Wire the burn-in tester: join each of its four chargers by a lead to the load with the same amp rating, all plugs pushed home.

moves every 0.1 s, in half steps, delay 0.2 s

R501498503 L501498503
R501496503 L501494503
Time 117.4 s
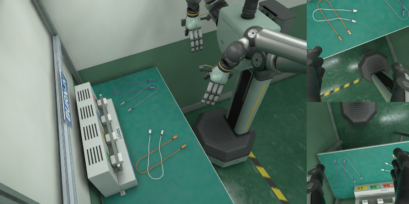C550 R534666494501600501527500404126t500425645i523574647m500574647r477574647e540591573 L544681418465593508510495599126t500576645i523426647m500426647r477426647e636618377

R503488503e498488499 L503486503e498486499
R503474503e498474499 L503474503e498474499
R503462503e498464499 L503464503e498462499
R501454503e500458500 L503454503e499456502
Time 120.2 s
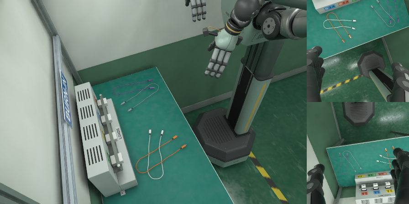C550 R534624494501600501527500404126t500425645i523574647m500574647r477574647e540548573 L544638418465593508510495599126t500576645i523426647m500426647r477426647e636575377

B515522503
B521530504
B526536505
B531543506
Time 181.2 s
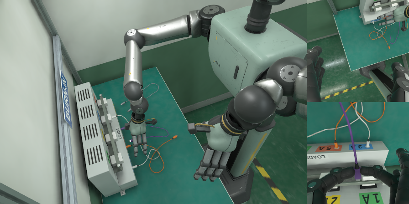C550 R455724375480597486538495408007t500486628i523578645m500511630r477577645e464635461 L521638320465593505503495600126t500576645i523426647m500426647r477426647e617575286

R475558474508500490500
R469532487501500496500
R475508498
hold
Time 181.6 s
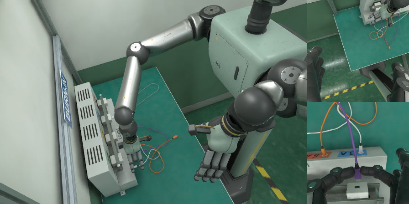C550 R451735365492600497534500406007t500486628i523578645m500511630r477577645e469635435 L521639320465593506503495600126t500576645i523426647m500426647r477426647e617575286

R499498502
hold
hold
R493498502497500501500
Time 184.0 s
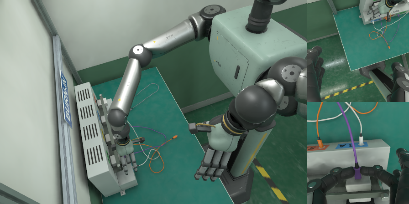C550 R444736363492600496535499406007t500486628i523578645m500511630r477577645e471636431 L521638320465593505503495600126t500576645i523426647m500426647r477426647e616575286

R487496500
hold
hold
hold
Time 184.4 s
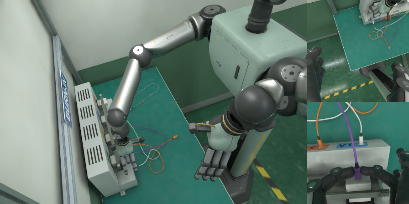C550 R444736363492600496535499406007t500486628i523578645m500511630r477577645e471636431 L521638320465593505503495600126t500576645i523426647m500426647r477426647e616575286

R494498500t500508496m500485491
R499498502t500501500m500499500
R501498503t500499500m500501500
hold
Rt500499500
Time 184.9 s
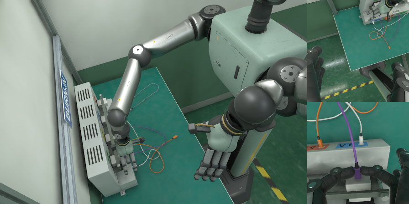C550 R444736363492600496535499406008t500485628i523578645m500511630r477577645e471636431 L521638320465593505503495600126t500576645i523426647m500426647r477426647e616575286

R503494503t500499500m500501500
R513480506t500495500i500502499m500505500r500502499
R523462512497500501500t500493501i500513493m500508500r500512494
R529442525490498509500t500495500i500514492m500506500r500514492
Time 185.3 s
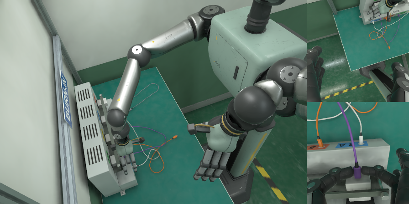C550 R444735363492600496535499406011t500484628i523578645m500513630r477577645e471635432 L521638320465593506503495600126t500576645i523426647m500426647r477426647e617575286

R533430539483496517500t500498500i500514492m500503500r500514492
R522440569480494527500i500513491r500513491e473492632
R507462600478494533500i500511491r500510493
R494482621484494526500i500506494r500509493
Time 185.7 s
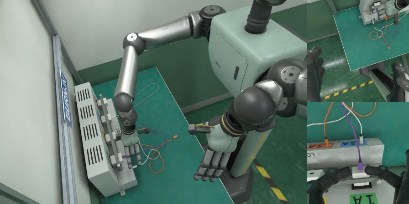C550 R450723369483598487537494407022t500479628i523593637m500519630r477591638e466630446 L521638320465593506503495600126t500576645i523426647m500426647r477426647e617575286

R488492627497492514500i500504496
R484496624506492506500
R481498627511492506500i500507494e522480607
R481498627511492504500r500501499
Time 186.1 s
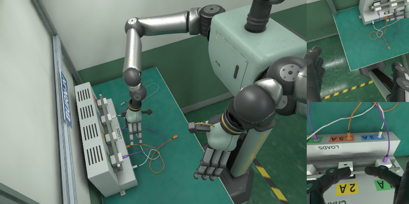C550 R447719394468592478542494410022t500479628i523598634m500519630r477601630e465630478 L521638321465593505503495600126t500576645i523426647m500426647r477426647e617575286

R484496626511490504500i500504496
R485498628513490505500
R483498628513490505500
R481496629512492502500
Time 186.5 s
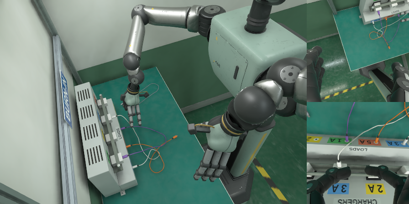C550 R443719421466593484549502413022t500479628i523602629m500519630r477602629e472627501 L521638320465593506503495600126t500576645i523426647m500426647r477426647e617575286

R479496628512492502500e562488583
R481508622511490504500e564492571
R482524619511490504500
R488556595510492501500
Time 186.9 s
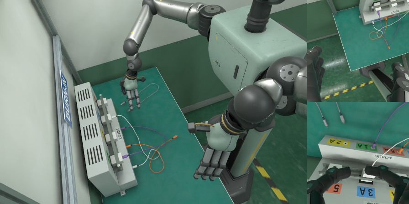C550 R438718449465593490555511417022t500479628i523602629m500519630r477603629e484625522 L521638321465593505503495600126t500576645i523426647m500426647r477426647e616575286

R491592562507492498500
R493616533505492487500
R494622511502492469500e450534449
R496622501500494464500e440540430
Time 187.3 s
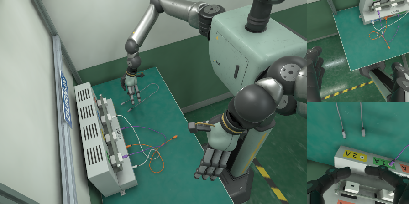C550 R435734468467594493560516422022t500479628i523602629m500519630r477603629e493628531 L521638321465593505503495600126t500576645i523426647m500426647r477426647e616575286

R498616499498494470500e445548426
R503594499498496480500
R503564499
R502534501
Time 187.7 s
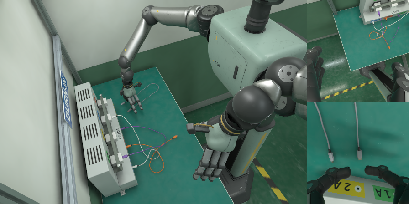C550 R434760468490599492566501425022t500479628i523602629m500519630r477603629e483637517 L520638320465593505503495600126t500576645i523426647m500426647r477426647e616575286

hold
hold
hold
hold
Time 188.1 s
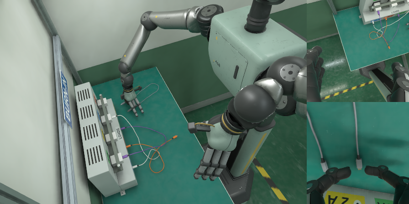C550 R434767468491599492566500425022t500479628i523602629m500519630r477603629e480642513 L521638321465593505503495600126t500576645i523426647m500426647r477426647e617575286

hold
R503498499
hold
hold
hold
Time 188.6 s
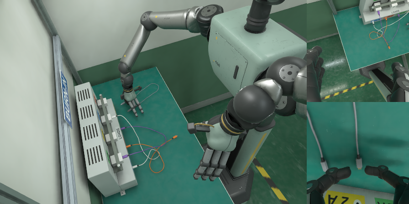C550 R434767468491599492566500425022t500479628i523602629m500519630r477603629e480642513 L521638321465593505503495600126t500576645i523426647m500426647r477426647e617575286

R503512497500498500500
R504526495500496500500
R502532494
R499530496t500501500m500498500
R501524498t500505500m500495500
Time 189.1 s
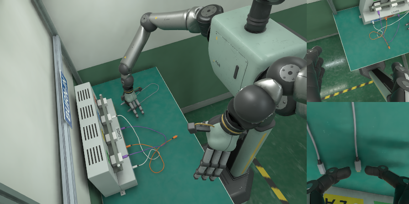C550 R435770467491599492567500426022t500479628i523602629m500519630r477603629e480644511 L521638321465593505503495600126t500576645i523426647m500426647r477426647e617575286

R501516498
Rm500495500
Rt500503501m500496501
Rt500503501m500496501
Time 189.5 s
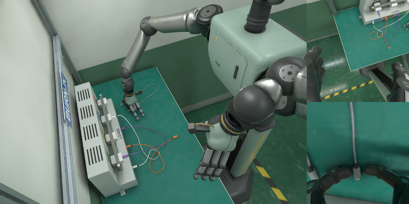C550 R434775466491599491567500426016t500482628i523603629m500516630r477603629e479647508 L521638321465593505503495600126t500576645i523426647m500426647r477426647e617575286

Rm500495501
Rt500503500m500500501
Rt500504497i500498502m500491495r500498502
R501502503t500511493i500496504m500481487r500494505
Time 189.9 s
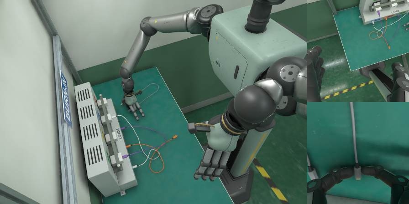C550 R434775466491599491568500426010t500485629i523603629m500513631r477603629e479647508 L521638320465593505503495600126t500576645i523426647m500426647r477426647e616575286

R502486501t500515489i500494505m500474480
R502466501501500503500m500476482r500494505
R502440501501500509500t500516490i500494505m500475482r500494505
R506422500501498515500i500494505r500493505
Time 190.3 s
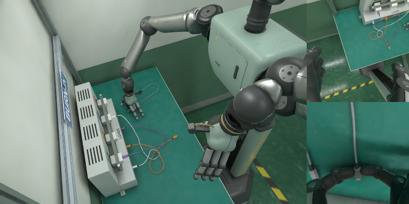C550 R434773466491599492567500426007t500486628i523599632m500511630r477598633e479647509 L521638320465593505503495600126t500576645i523426647m500426647r477426647e616575286

R506400500501498528500t500513493i500493505m500478486r500493505e535444565
R506386500499500538500t500509495i500493505m500483490r500493504
R507378498500500532500t500511493i500493504m500481487r500493504
R506376496500500519500t500513492i500493504m500478485r500493504
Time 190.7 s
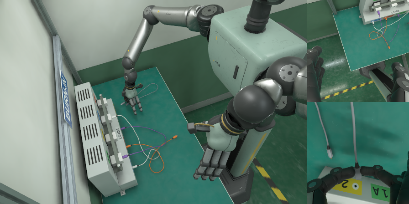C550 R434755467476597492567511427007t500486628i523592638m500511630r477590639e484638519 L521638321465593505503495600126t500576645i523426647m500426647r477426647e617575286

R504380482499500508500t500514491i500493504m500476483r500493504
R505390461497502501500t500516489i500493504m500474480r500494503
R509416431494508498500i500494503e469474472
R513442403491516497500
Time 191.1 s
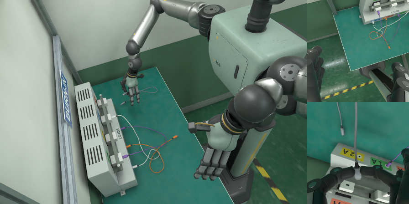C550 R435729464463593491565519426007t500486628i523584642m500511630r477582643e493629530 L521638321465593505503495600126t500576645i523426647m500426647r477426647e616575286

R516472387489520494500i500497501r500497501
R519490379487522494500
R519500379487522495500
R519502379487522495500e438504398
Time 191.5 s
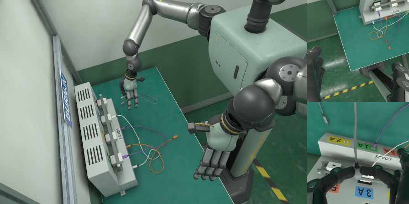C550 R438719443465593489556511418007t500486628i523579645m500511630r477578645e484625521 L521638321465593505503495600126t500576645i523426647m500426647r477426647e616575286

R519502379489522490500
R516504381493522483500
R510524385504518472500
R503544395513514464500t500514491i500499501m500476482
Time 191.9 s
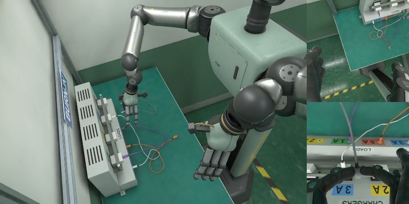C550 R442719416468594486542501409007t500486628i523578645m500511630r477577645e471627500 L521638321465593505503495600126t500576645i523426647m500426647r477426647e617575286

R496564427512508470500t500511493i500497501m500480486r500498501
R489572458508502482500t500507496i500495502m500486491r500496501
R479550482t500508495i500497501m500484490r500498501
R473520493501500498500t500510494i500501500m500482488r500501500
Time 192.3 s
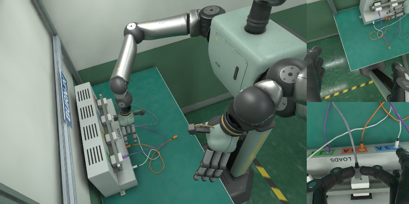C550 R442731397489599496534500406007t500486628i523577646m500511630r477577646e464632470 L521639320465593505503495600126t500576645i523426647m500426647r477426647e617575286

R481506500t500511493i500502499m500481486
Rm500481487r500502499
Ri500501499
hold
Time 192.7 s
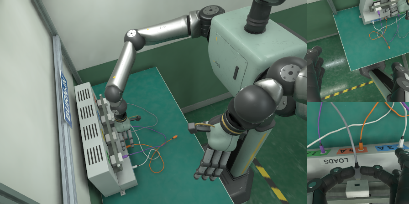C550 R438736395491600497534500406007t500486628i523576646m500511630r477577646e464636462 L521638321465593505503495600126t500576645i523426647m500426647r477426647e617575286

hold
hold
hold
R502498505
hold
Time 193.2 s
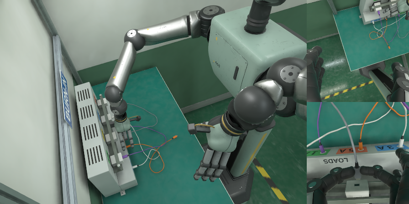C550 R438736394491600497534500406007t500486628i523577645m500511630r477577645e464636462 L521638320465593506503495600126t500576645i523426647m500426647r477426647e617575286

hold
hold
R493498502497500501500
R487498502495498502500
R487498502e500494500
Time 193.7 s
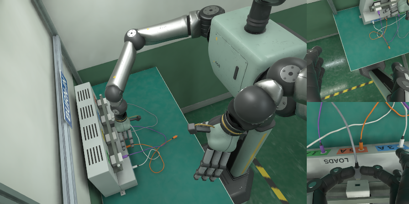C550 R438736395491600497534500406007t500486628i523577645m500511630r477577645e464636463 L521638320465593505503495600126t500576645i523426647m500426647r477426647e617575286

R489498500
hold
R500498500
hold
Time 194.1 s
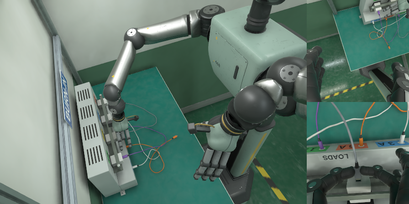C550 R434736394490599495535499406007t500486628i523577645m500511630r477577645e464635463 L521638320465593505503495600126t500576645i523426647m500426647r477426647e617575286

hold
R499498504
R495498502
R494498500
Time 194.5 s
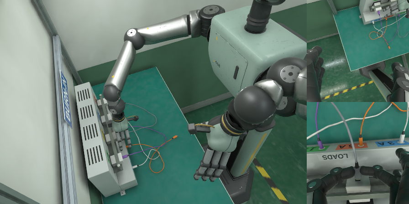C550 R434736394490599495535499406007t500486628i523577645m500511630r477577645e464635463 L521638320465593506503495600126t500576645i523426647m500426647r477426647e617575286

R492498499t500512493m500479485
R492496499t500513492m500477483
R490496499t500515490m500475480
R488498498t500516490m500474479
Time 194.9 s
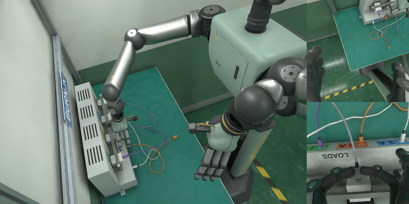C550 R434736394490599495535499406007t500486628i523577645m500511630r477577645e464635462 L521638320465593505503495600126t500576645i523426647m500426647r477426647e617575286

R488498498
R488498498500502500500
R486496497
hold
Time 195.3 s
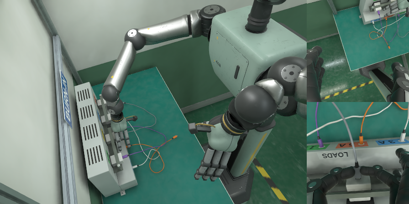C550 R433736394490599495535499406007t500486628i523577645m500511630r477577645e464635461 L521638320465593505503495600126t500576645i523426647m500426647r477426647e616575286

R486496497
R484498497
R486498497
hold
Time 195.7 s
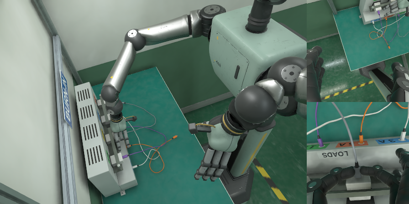C550 R432736394490599496534499406007t500486628i523577645m500511630r477577645e464635461 L521638320465593505503495600126t500576645i523426647m500426647r477426647e616575286

R486496497
hold
hold
hold
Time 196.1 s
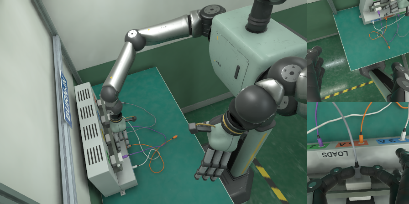C550 R432736394491599496535499406007t500486628i523577645m500511630r477577645e464635460 L521638320465593505503495600126t500576645i523426647m500426647r477426647e616575286

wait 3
R494498500t500508495m500485491
R499498502t500499500m500499500
R501498503m500500501
Rt500499500m500501500
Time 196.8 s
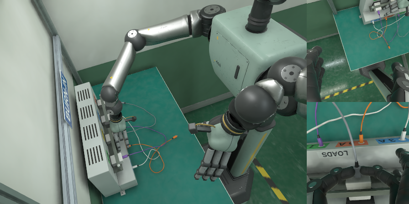C550 R432736394490599496534499406007t500486628i523577645m500511630r477577645e464635460 L521638320465593505503495600126t500576645i523426647m500426647r477426647e616575286

Rt500499500
R503494503t500499500i500502499m500501499r500502499
R513480506t500495500i500503499m500505499r500503499
R519460511497500501500t500493500i500514493m500508499r500513493
